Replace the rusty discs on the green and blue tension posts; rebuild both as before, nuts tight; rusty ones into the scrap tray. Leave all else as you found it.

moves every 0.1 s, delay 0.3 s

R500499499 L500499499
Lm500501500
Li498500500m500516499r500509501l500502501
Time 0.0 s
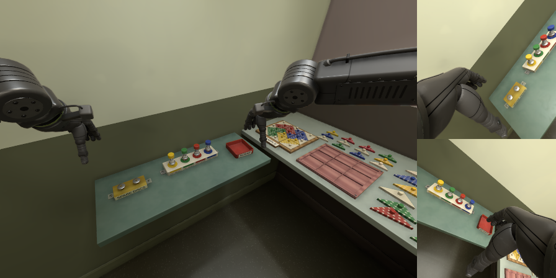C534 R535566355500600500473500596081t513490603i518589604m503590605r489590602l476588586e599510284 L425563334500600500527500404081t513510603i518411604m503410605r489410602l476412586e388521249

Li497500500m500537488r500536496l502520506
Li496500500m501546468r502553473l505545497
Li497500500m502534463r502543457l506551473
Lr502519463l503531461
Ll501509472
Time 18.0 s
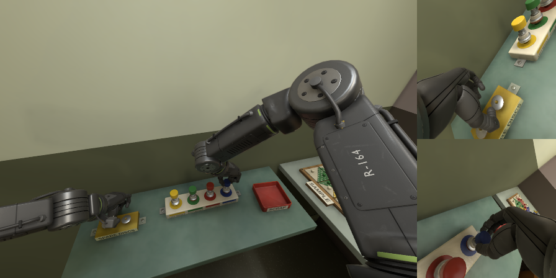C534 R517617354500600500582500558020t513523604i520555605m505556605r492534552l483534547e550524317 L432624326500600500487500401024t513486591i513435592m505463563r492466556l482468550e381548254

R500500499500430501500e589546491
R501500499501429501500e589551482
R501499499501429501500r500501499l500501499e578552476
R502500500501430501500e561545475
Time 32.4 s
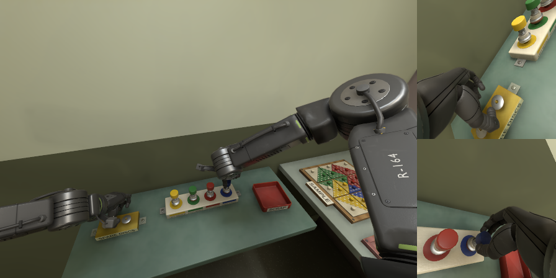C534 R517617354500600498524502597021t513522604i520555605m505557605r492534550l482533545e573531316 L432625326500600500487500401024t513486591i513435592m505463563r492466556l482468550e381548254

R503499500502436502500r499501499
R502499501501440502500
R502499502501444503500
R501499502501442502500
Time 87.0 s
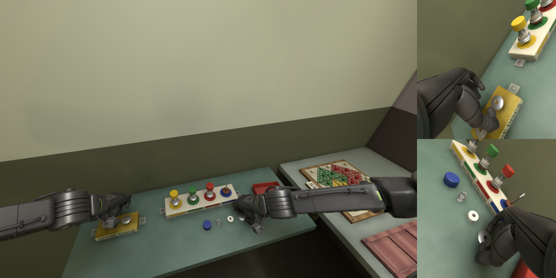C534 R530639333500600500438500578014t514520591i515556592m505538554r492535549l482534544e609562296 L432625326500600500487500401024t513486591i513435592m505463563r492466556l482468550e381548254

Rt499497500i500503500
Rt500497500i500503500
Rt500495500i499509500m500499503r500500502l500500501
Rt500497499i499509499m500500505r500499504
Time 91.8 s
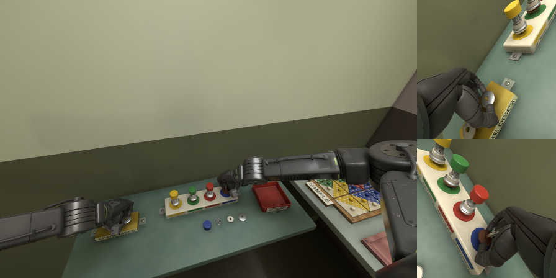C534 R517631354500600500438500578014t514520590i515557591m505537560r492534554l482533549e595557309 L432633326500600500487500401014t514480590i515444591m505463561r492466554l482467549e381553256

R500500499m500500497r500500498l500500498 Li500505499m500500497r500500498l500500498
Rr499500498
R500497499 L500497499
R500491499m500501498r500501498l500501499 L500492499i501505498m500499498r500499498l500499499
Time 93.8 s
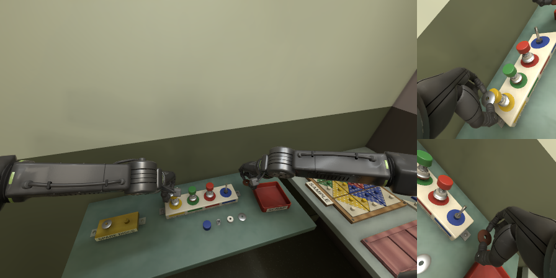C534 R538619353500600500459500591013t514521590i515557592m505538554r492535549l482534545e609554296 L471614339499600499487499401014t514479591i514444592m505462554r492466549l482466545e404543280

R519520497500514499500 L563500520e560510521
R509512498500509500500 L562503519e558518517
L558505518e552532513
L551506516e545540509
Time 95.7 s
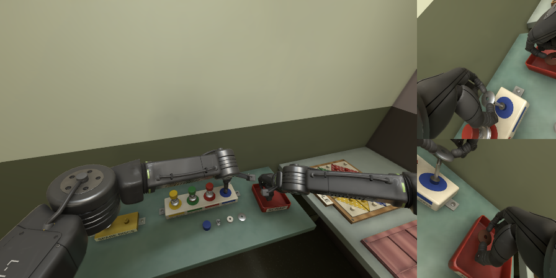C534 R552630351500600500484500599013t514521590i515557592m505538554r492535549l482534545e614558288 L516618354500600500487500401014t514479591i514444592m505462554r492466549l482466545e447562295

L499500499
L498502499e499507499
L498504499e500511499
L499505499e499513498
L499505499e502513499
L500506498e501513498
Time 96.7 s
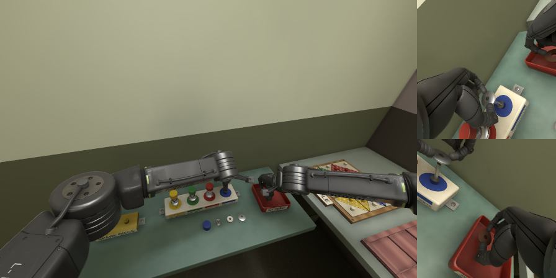C534 R552630351500600500484500599013t514521590i515557592m505538554r492535549l482534545e614558288 L516621354500600500487500401014t514479591i515444592m505462554r492466549l482466545e446566295

L499506499
L499507499
L499499499
hold
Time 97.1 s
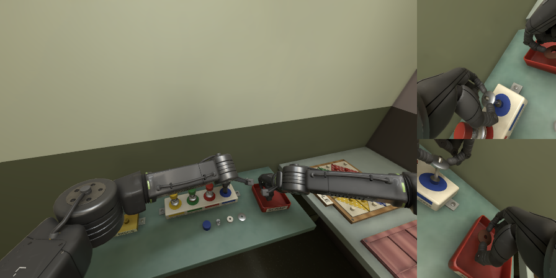C534 R552630351500600500484500599013t514521590i515557592m505538554r492535549l482534545e614558288 L516623354500600500487500401014t514479591i515444592m505462554r492466549l482466545e446570294

hold
hold
hold
hold
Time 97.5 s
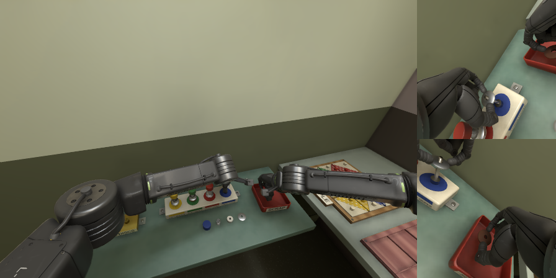C534 R552630352500600500484500599013t514521590i515557592m505538554r492535549l482534545e614558288 L516623354500600500487500401014t514479591i515444591m505462554r492466549l482466545e446571294

L499500499
L499502499
L500505499
L500507499
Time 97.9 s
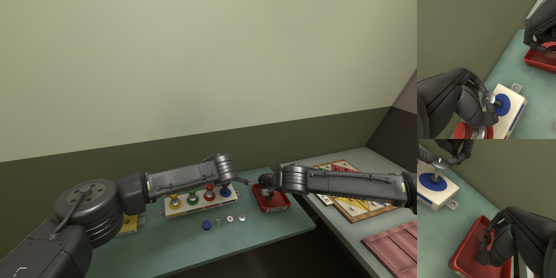C534 R552630352500600500484500599013t514521590i515557592m505538554r492535549l482534545e614558288 L516623354500600500487500401014t514479591i515444591m505462554r492466549l482466545e446570294

L500509499
L500497500
hold
hold
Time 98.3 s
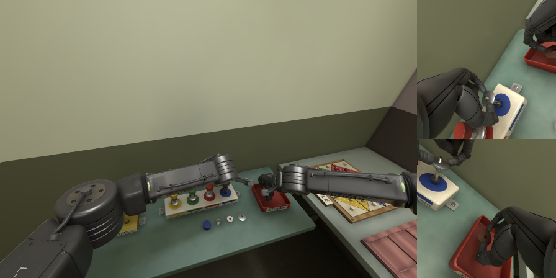C534 R552630352500600500484500599013t514521590i515557592m505538554r492535549l482534545e614558288 L516624354500600500487500401014t514479591i515444592m505462554r492466549l482466545e446571295

L499496499
hold
hold
L499500499t498497498i501506498r500499499l500499499
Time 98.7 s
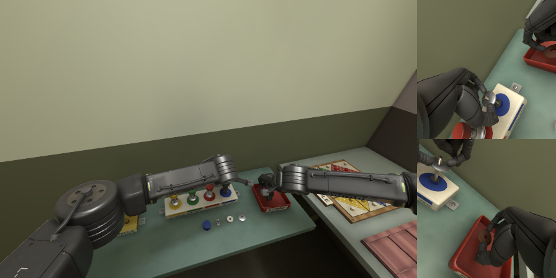C534 R552630352500600500484500599013t514521590i515557592m505538554r492535549l482534545e614558288 L516623354500600500487500401014t514480591i515444592m505462554r492466549l482466545e446571294

L499502499
L499504499
L499506499
L499506499
L499506499
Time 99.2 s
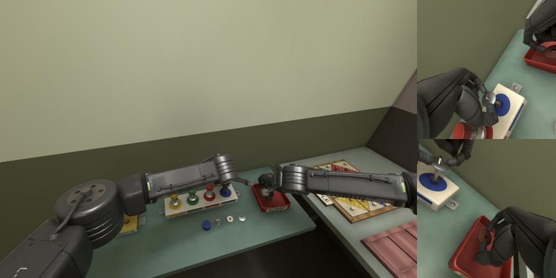C534 R552630352500600500484500599013t514521590i515557592m505538554r492535549l482534545e614558288 L516623354500600500487500401014t514480591i515444592m505462554r492465548l482465544e446571294

L499506499
L499507499
L499507499
L499507499
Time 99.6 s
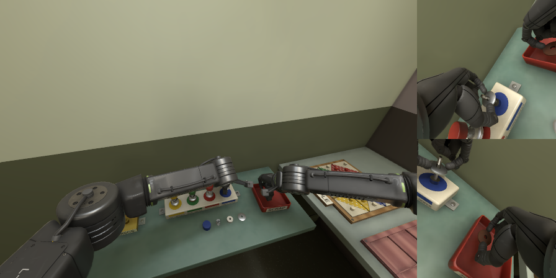C534 R552630352500600500484500599013t514521590i515557592m505538554r492535549l482534545e614558288 L516625354500600500487500401014t514480591i515444592m505462554r492465548l482465544e446572294

L499506499e502509498
L499506499e502512497
L499506499e502512497
L499507499
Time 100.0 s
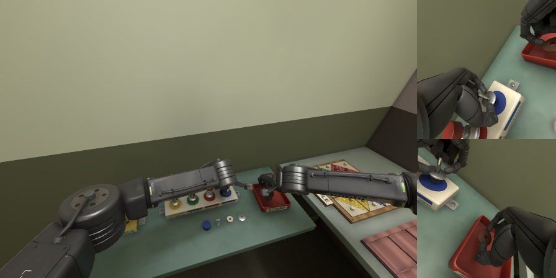C534 R552630352500600500484500599013t514521590i515557592m505538554r492535549l482534545e614558288 L516628354500600500487500401014t514480591i515444592m505462554r492465548l482465544e447574294

L499506499
hold
hold
hold
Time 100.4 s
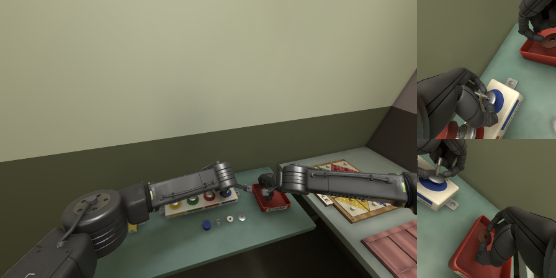C534 R552630352500600500484500599013t514521590i515557592m505538554r492535549l482534545e614558288 L516630354500600500487500401014t514480591i515444592m505462554r492465548l482465544e447577293

hold
Rt499502499r499501499l500501499
hold
hold
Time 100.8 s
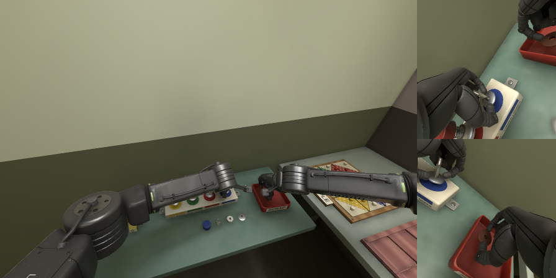C534 R552630352500600500484500599013t514521590i515557592m505538554r492535549l482534545e614558288 L516630354500600500487500401014t514480591i515444591m505462554r492465548l482465544e447577293

R499505499
R499510499
R499516499
R500518499
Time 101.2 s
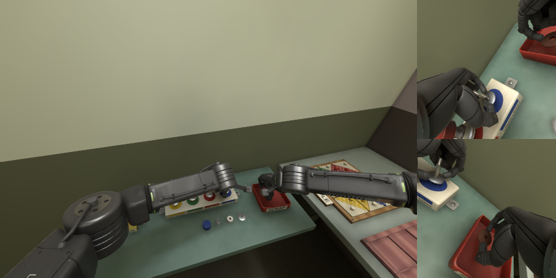C534 R552630352500600500484500599013t514521591i515557592m505538554r491535548l482535544e614558288 L516630354500600500487500401014t514480591i515444591m505462554r492465548l482465544e447577293

R500517499
R500514499
R499508499
hold
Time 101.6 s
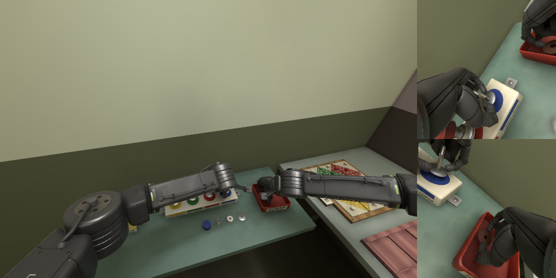C534 R552635352500600500484500599013t514521591i515557592m505538554r491535548l482535544e613559290 L516630354500600500487500401014t514480591i515444591m505462554r492465548l482465544e447577293

hold
hold
hold
hold
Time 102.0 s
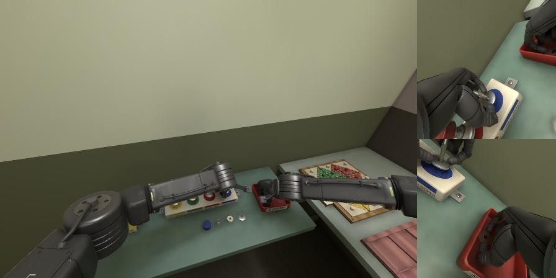C534 R552638352500600500484500599013t514521591i515557592m505538554r491535548l482535544e613560291 L516630354500600500487500401014t514480591i515444591m505462554r492465548l482465544e447577293

hold
R499499500
hold
hold
L499499499500500500500
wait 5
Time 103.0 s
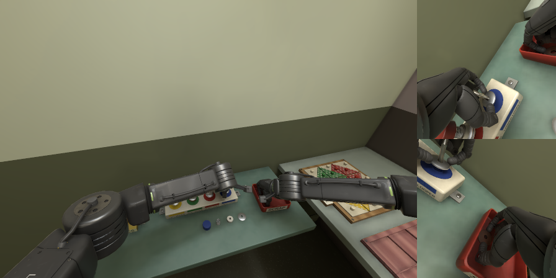C534 R552638352500600500484500599013t514521591i515557592m505538554r491535548l482535544e612560291 L516630354500600500487500401014t514480591i515444592m505462554r492465548l482465544e447577293

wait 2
Rt500501499i500496498 Lt499498499i500504499
Rt500501500i500499500 Lt500499500i500501500
Rt500499500i500501500 Lt500501500i500499500
Rt500498500i500502500 Lt500502500i500498500
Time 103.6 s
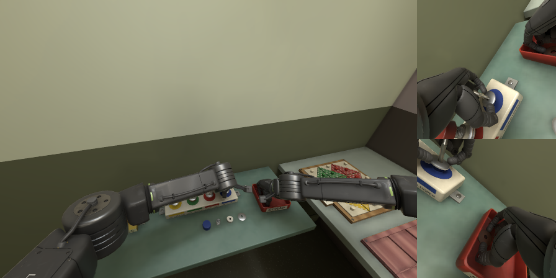C534 R552638352500600500484500599013t514521591i515557592m505538554r491535548l482535544e612560291 L516630354500600500487500401014t514480591i515444592m505462554r492465548l482465544e447577293

Rt500497500i500503500 Lt500503500i500497500
Ri500503500m500499502r500500501l500500501 Lt500503500i500497500
Rt500499500m500499505r500500503l500498502 Lt499505500i499494500m500501504r500501503l500500502
Rm500500505r500499503l500499502 Lt499503499m500501506l500502504
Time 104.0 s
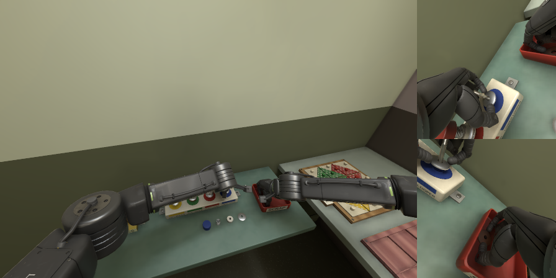C534 R552638352500600500484500599015t514520591i514557592m505538554r491535548l482535544e612560291 L516630354500600500487500401016t514481591i515443592m505462554r492465548l482465544e447577293

Rm500500505r501497504l501498503 Lm500501506
Rm500500504r500498503l501499503 Lm500500504r500500502l500500502
R499496499r500499503 L500497499l501500501
R499485499i499500500 L500489499r500500502l501500501
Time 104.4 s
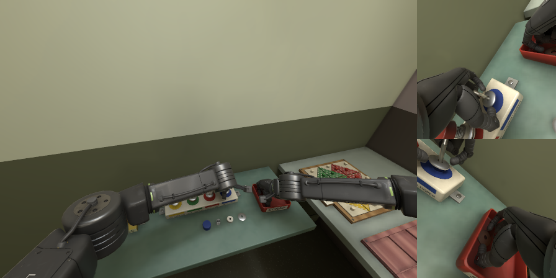C534 R552638352500600500484500599018t514518591i514560592m505537558r491535550l481534546e613560291 L516630354500600500487500401023t513486591i514437592m505463558r492466550l482466546e447577293

R497473497500499500500t500497500i499503500l500500501 L500478499m500500501l500500501
R491468492500493500500i499504500r500501501l500500501 L499467498r500500502l500500501
R482469485500487500500t500497500l500500501 L495462497l500500501e492480504
R471477476500482500500r500501501 L483466494r500500502e480475504
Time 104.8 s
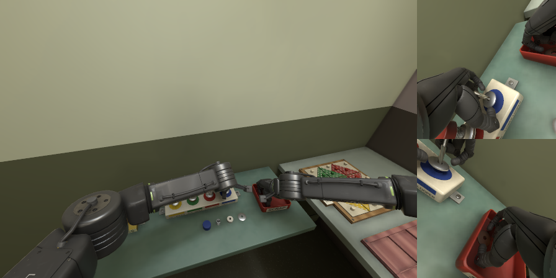C534 R552637352500600500484500599018t514518591i514560592m505537562r492533554l482533548e613560290 L516629354500600500487500401023t513486590i514436592m505463561r492466552l482467548e447577293

R464486470500480500500r500500501 L467473489l500500501e463475501
R459494467500480500500 L453483485e451478497
R459500467500480500500 L444489481e443478492
R463507470500480500500 L439494480499500500500e441481487
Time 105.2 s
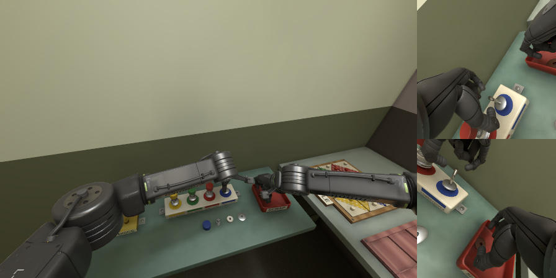C534 R547628348500600500473500596023t513515591i513564592m505537562r492534555l482533550e614558287 L514619354500600500487500401023t513486590i514436592m505463562r492466554l482467549e444571294

R470513474500480501500 L438496479e440488481
R480518482500484501500 L437499478e442492477
R488518489500488500500 L437500478
R495513495500493500500 L437501478
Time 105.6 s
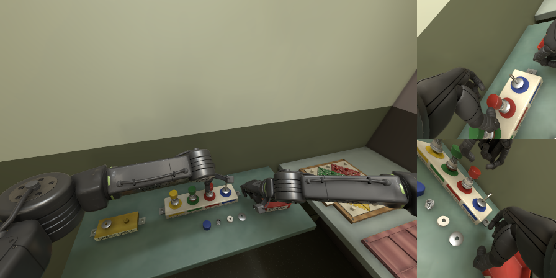C534 R535627338500600500452500588023t514514591i513564592m505537562r492534555l482533550e613558291 L498614349500600501486501401023t513486590i514436592m505463562r492466555l482467550e426563292

L437502479
R499502499 L436503479
L437503478
L437504478
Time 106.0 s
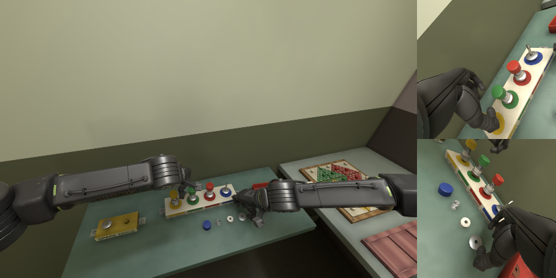C534 R530632333500600500439500579023t514514591i513564592m505537562r492534555l482533550e611560294 L478614342500600501486501401023t513486590i514436592m505463562r492466555l482467550e407562284

L438505479
L438506479
L438507479
L438509479
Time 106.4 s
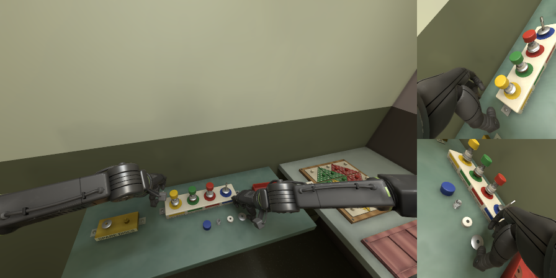C534 R530633333500600500438500578023t514514591i513564592m505537562r492534555l482533550e611560294 L458615336500600500486500401023t513486590i514436592m505463562r492466555l482467550e391562270

L440510480
L445512481
L451514483500500500500e486498462
L462517487
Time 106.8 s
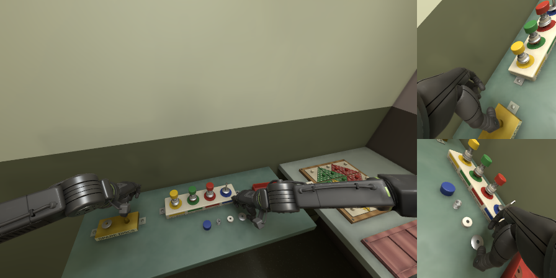C534 R530633333500600500438500578023t514514591i513564592m505537562r492534555l482533550e611560294 L438617329500600500486500401023t513486590i514436592m505463562r492466555l482467550e380563254

L473516491
L486512494
L493506497
hold
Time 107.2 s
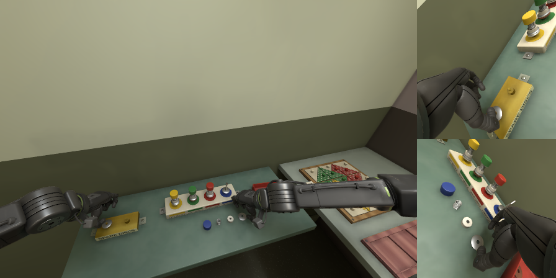C534 R530633334500600500438500578023t514514591i513564592m505537562r492534555l482533550e611560294 L421622324500600500486500401023t513486590i514436592m505463562r492466555l482467550e375563240

hold
hold
hold
hold
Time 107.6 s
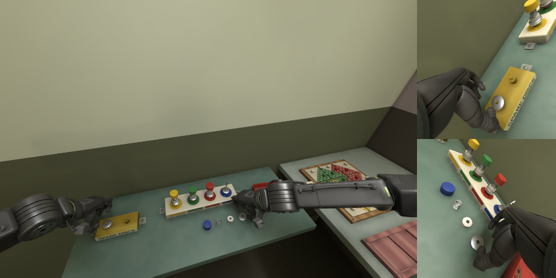C534 R530633333500600500438500578023t514514591i513564592m505537562r492534555l482533550e611560294 L417625322500600500486500401023t513486590i514436592m505463562r492466555l482467550e374563238

R501500499 L502499500
hold
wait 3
R501504499
R501509498
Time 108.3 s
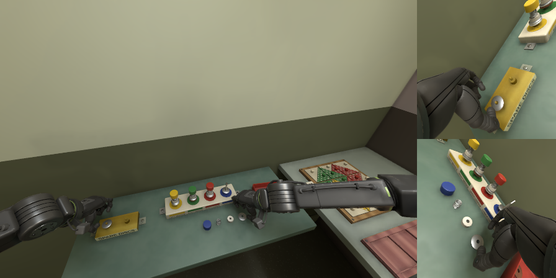C534 R530633333500600500438500578023t514514591i513564592m505537562r492534555l482533550e611560294 L418625323500600500486500401023t513486590i514436592m505463562r492466555l482467550e374563238

R500513498
R500514498
R500512499
R500510499
R500506499
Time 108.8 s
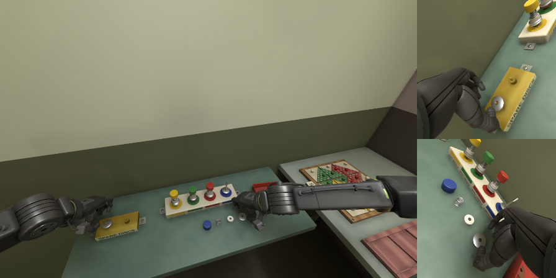C534 R530636333500600500438500578023t514514591i513564592m505537562r492534555l482533550e611561294 L418625323500600500486500401023t513486590i514436592m505463562r492466555l482467550e374563238

hold
R500501499
Rt500503500i500497500
Rt501505500i501495500
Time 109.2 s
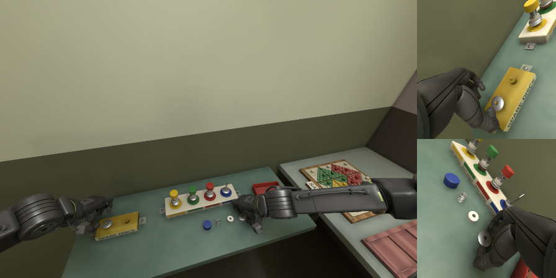C534 R530639333500600500438500578023t514514591i513564592m505537562r492534555l482533550e610562295 L418625323500600500486500401023t513486590i514436592m505463562r492466555l482467550e374563238

hold
Rt500503500i500495500
Ri500496500
Rt500502499
Rt500501500i500500501
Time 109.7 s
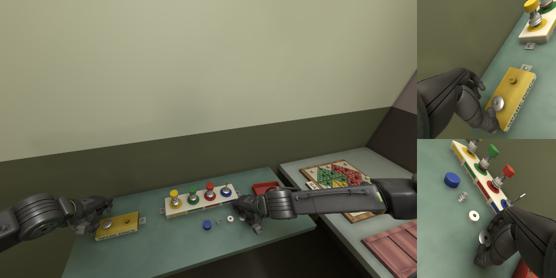C534 R530640333500600500438500578018t514518591i514560591m505537562r492534555l482533550e610562295 L418625323500600500486500401023t513486590i514436592m505463562r492466555l482467550e374563238

Rt500500499i500498499r500500499
Rt500502499i501496499m500500497r500500497l501500498
hold
Rt501504499i501496499
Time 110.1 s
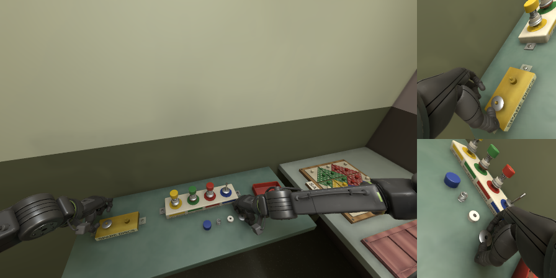C534 R530640333500600500438500578014t514520591i514558591m505537562r492534555l482533550e610562295 L418625323500600500486500401023t513486590i514436592m505463562r492466555l482467550e374563238

Ri500495499m500500497r500500498l500500498
Rt500503499r500500498
Rm500500497r500500498l500500498
Rm500500497r500500498l501501498
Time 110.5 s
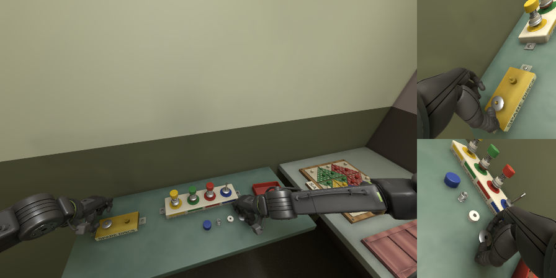C534 R530640333500600500438500578014t514521590i515557591m505537559r492533553l482533548e610562295 L418625323500600500486500401023t513486590i514436592m505463562r492466555l482467550e374563238

hold
hold
hold
Ri501495498m500501500r500501499l500501499
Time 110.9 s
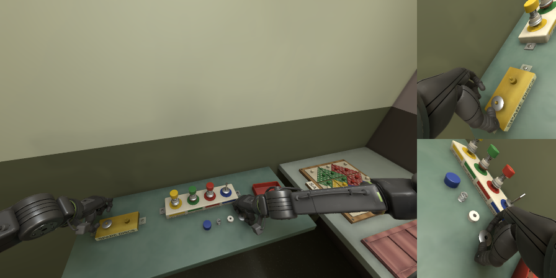C534 R530640333500600500438500578013t514521591i514557592m505537555r492533550l482533545e610562295 L418625323500600500486500401023t513486590i514436592m505463562r492466555l482467550e374563238

R500496500
R500489500
R498479504
R494469510r500501499e498485504
R489462518
R484458526
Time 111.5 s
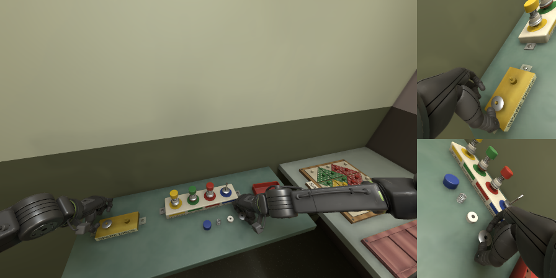C534 R530638333500600500438500578014t515521591i514557591m505538554r492534549l482535544e610562295 L418625323500600500486500401023t513486590i514436592m505463562r492466555l482467550e374563238

R480458532
R478459535
R478466535
R479477533
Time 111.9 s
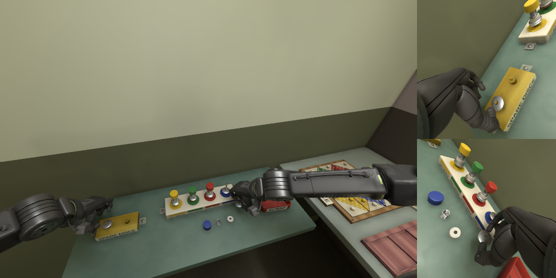C534 R526626340500600500438500578014t515521591i514557591m505538554r492535548l482535544e609557297 L418625323500600500486500401023t513486590i514436592m505463562r492466555l482467550e374563238

R483490526
R489503517
R495508508
hold
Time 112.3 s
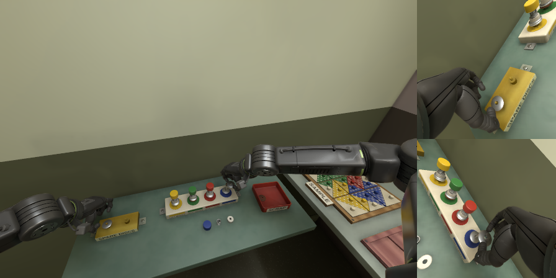C534 R519616351500600499438501578014t515521591i514557591m505538554r492535548l482535544e602552304 L418625323500600500486500401023t513486590i514436592m505463562r492466555l482467550e374563238

R500503500
hold
hold
R500500499
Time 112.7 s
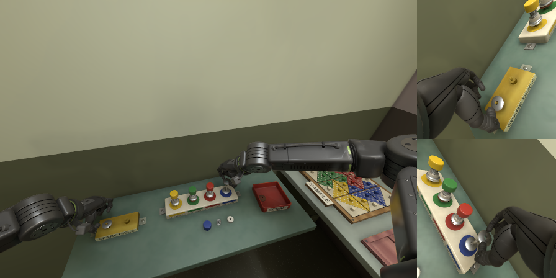C534 R517618354500600500438500578014t515521591i514557591m505538555r492535548l482535544e598552307 L418625323500600500486500401023t513486590i514436592m505463562r492466555l482467550e374563238

hold
R500501499
R499502499e497497502
R499504499
R500505499
R500505499
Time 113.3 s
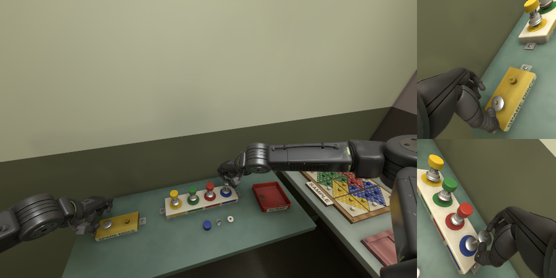C534 R517618354500600500438500578014t515521591i514557591m505538555r492535548l482535544e598553307 L418625323500600500486500401023t513486590i514436592m505463562r492466555l482467550e374563238

R501506499
R501508499
R501499499
hold
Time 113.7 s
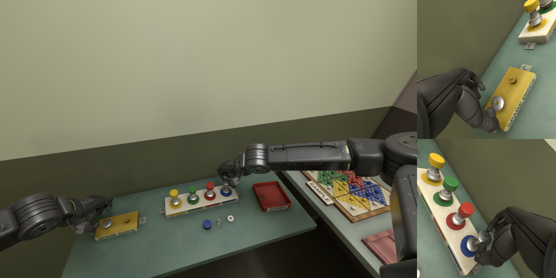C534 R517619355500600500438500578014t515521590i514557591m505538555r492535548l482535544e597551308 L418624323500600500486500401023t513486590i514436592m505463562r492466555l482467550e374563238

R500495500
hold
hold
hold
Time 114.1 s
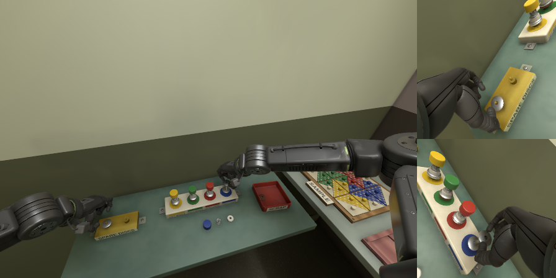C534 R517619354500600500438500578014t515521591i514556591m505538554r492535548l482535544e597552307 L418624323500600500486500401023t513486590i514436592m505463562r492466555l482467550e374563238

R501497499
R501495499
R501495499
hold
